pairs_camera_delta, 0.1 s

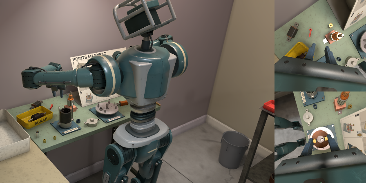R -185 -11 1955, -37 90 21, -63 -42 65, 47. L -459 19 1918, -8 68 73, 99 15 -3, 32. Base. Camera 1891, 11 -88 -46

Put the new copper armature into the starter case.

R: position x=+0 y=+0 z=+0 grip=-10 | L: position x=+22 y=-16 z=+9 rotation rx=+1.2 ry=-7.7 rz=-4.5 | base forward=+0 left=+0 turn_left=+0.0
